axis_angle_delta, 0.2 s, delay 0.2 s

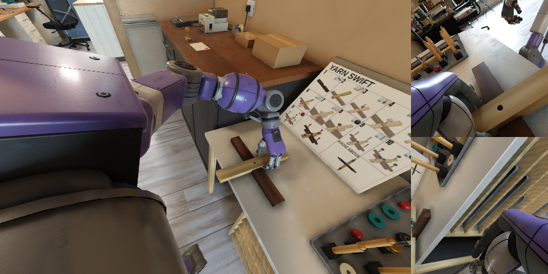R 172 -52 16, 23 96 -14, 70 -27 -66, 4, tips 15 37 124, 21 56 126, 4 57 126, -12 57 122. L 499 213 30, -7 2 -100, 17 98 1, 34, tips 15 -24 124, 23 -73 125, 6 -73 125, -10 -43 56. Base. Head 59 48. Camera 153 67 507, 34 57 -75, 86 -52 0

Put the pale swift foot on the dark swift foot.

right index: 0.0 0.0 0.0; middle: 0.0 0.0 0.0; ring: 0.0 0.1 0.0
left position: -0.1 0.0 -0.9; rotation: 0.63 0.75 0.18 0.1; gripper: 1.9; thumb: 0.2 -1.8 -0.5; index: 0.0 0.9 -0.2; middle: 0.0 1.0 -0.3; ring: 0.0 0.0 0.0
base: 0.0 0.0 0.0
